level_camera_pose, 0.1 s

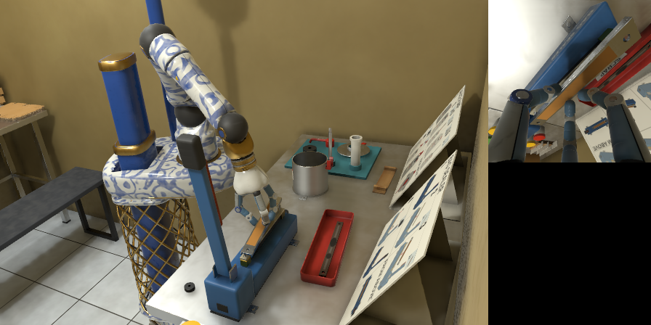R -10 615 890, 21 97 -14, 94 -24 -24, 23, tips 0 -23 146, 12 16 144, -13 8 143. Base. Camera 1533, -4 45 89, 100 10 0
R497654472521597486594476476023t500500500i500500500m500500500 B500500500

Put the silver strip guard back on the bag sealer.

R498654472521597485593475474008t500508497i500490498
